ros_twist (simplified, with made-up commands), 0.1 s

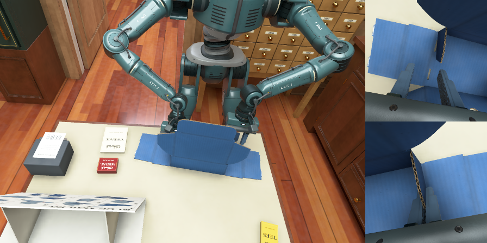R 472 -205 18, 43 -5 -90, -13 -99 -1, 2. L 476 27 96, 24 -7 -97, -13 -99 4, 41. Base. Camera 1026 -233 809, -67 6 -74, 0 100 8

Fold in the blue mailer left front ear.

right_twist: {linear: {x: 0.000, y: 0.000, z: 0.000}, angular: {x: 0.00, y: 0.00, z: 0.00}}
right_gripper: {position: 0.000}
left_twist: {linear: {x: -0.046, y: -0.003, z: 0.009}, angular: {x: 0.03, y: 0.11, z: 0.00}}
left_gripper: {position: 0.027}
cmd_vel: {linear: {x: 0.000, y: 0.000}, angular: {z: 0.00}}
